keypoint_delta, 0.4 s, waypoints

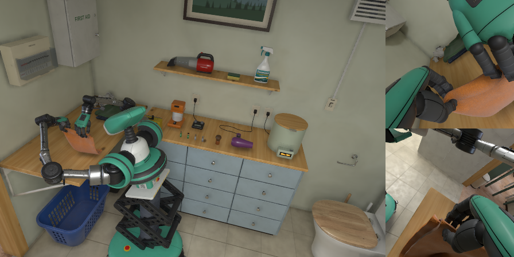R -575 945 1360, 3 99 10, -27 10 -96, 5, tips 16 40 122, 21 61 125, 4 60 124, -13 58 122, -28 58 109. L -713 946 1391, 5 96 27, -17 27 -95, 2, tips 17 -43 122, 21 -61 126, 4 -59 124, -13 -54 122, -28 -56 109. Base. Camera 2011, 5 52 85, 99 -10 0

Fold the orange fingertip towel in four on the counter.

R500455510500499498503499508t501514494i499489496m501496498r500498499l500500500 L499457506502495519500495509t500486494i500514495m500505498r500499500l500499500 B500500500
